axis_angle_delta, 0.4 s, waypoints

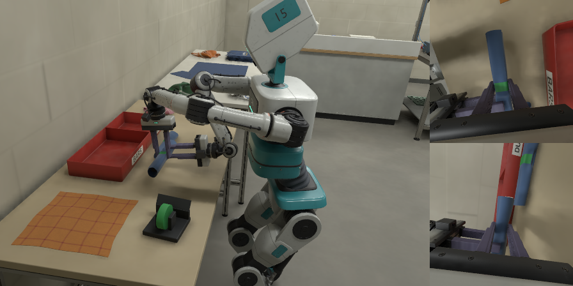R 469 -68 79, 97 -20 -14, -14 3 -99, 31. L 494 -23 84, -13 4 -99, 96 -25 -13, 36. Base. Camera 386 1333 770, -7 -91 -42, -100 5 5

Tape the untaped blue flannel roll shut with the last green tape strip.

right position: 0.1 0.0 0.1; rotation: 0.54 -0.75 -0.39 0.4; gripper: 2.6
left position: -0.2 0.0 -0.6; rotation: 0.37 0.83 -0.41 0.1; gripper: 3.6
